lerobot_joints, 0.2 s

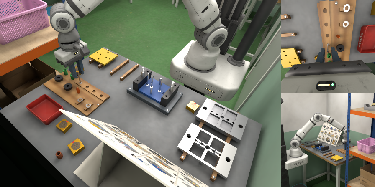R joints 35 36 87 0 57 54, 548 -345 67, 0 0 -100, 100 1 0, 22. Torso joints 393. Camera 850 153 545, -57 -36 -74, -58 81 6
{"j1.pos": 35.2, "j2.pos": 36.5, "j3.pos": 86.9, "j4.pos": 0.1, "j5.pos": 56.7, "j6.pos": 54.3, "grip.pos": 20, "t1.pos": 393.0}

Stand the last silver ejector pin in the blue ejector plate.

{"j1.pos": 35.2, "j2.pos": 37.1, "j3.pos": 87.4, "j4.pos": 0.1, "j5.pos": 55.6, "j6.pos": 54.3, "grip.pos": 20, "t1.pos": 393.0}
